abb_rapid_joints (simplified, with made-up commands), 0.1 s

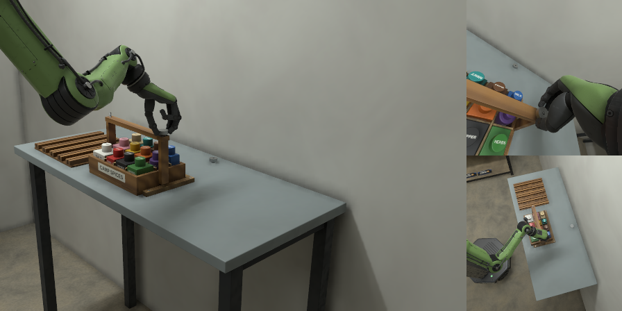R joints 3 35 101 -84 49, 464 -443 180, -8 -14 -99, 68 -73 4, 21, tips 15 26 124, 24 62 125, 7 62 125, -10 40 66. Torso joints 923. Base. Camera -808 -908 557, 93 19 -32, 21 -98 4
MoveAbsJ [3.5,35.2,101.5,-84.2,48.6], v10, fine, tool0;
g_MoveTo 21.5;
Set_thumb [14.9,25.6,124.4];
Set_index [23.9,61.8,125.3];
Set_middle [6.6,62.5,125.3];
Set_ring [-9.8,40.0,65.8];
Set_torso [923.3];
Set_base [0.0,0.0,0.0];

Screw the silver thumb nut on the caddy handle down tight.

MoveAbsJ [3.6,35.2,101.3,-84.5,49.2], v20, fine, tool0;
g_MoveTo 3.6;
Set_thumb [19.3,64.2,108.3];
Set_index [20.9,44.8,118.4];
Set_middle [5.5,47.3,117.3];
Set_ring [-9.8,40.0,63.3];
Set_base [-0.1,0.0,0.0];
